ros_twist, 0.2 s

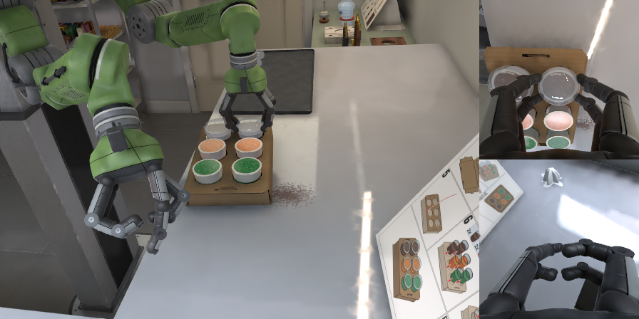R 410 -529 181, 35 -61 -71, -87 -50 0, 0, tips 0 0 147, 18 11 108, -18 11 108, -18 -11 108. L 454 -34 72, 1 0 -100, 100 9 1, 52, tips 19 34 146, 18 -34 146, -18 -33 146, -18 33 146. Base. Camera 618 -856 545, -20 80 -56, 98 17 -9

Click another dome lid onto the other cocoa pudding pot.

right_twist: {linear: {x: -0.002, y: 0.001, z: 0.001}, angular: {x: 0.00, y: 0.00, z: 0.00}}
right_gripper: {position: 0.000}
right_thumb: {thumb_x: 0.000, thumb_y: 0.000, thumb_z: 0.000}
right_index: {index_x: 0.000, index_y: 0.000, index_z: 0.000}
right_middle: {middle_x: 0.000, middle_y: 0.000, middle_z: 0.000}
right_ring: {ring_x: 0.000, ring_y: 0.000, ring_z: 0.000}
left_twist: {linear: {x: 0.000, y: 0.000, z: -0.019}, angular: {x: 0.00, y: 0.00, z: 0.00}}
left_gripper: {position: 0.037}
left_thumb: {thumb_x: 0.000, thumb_y: 0.000, thumb_z: 0.000}
left_index: {index_x: 0.000, index_y: 0.000, index_z: 0.000}
left_middle: {middle_x: 0.000, middle_y: 0.006, middle_z: -0.003}
left_ring: {ring_x: 0.000, ring_y: 0.000, ring_z: 0.000}
cmd_vel: {linear: {x: 0.000, y: 0.000}, angular: {z: 0.00}}
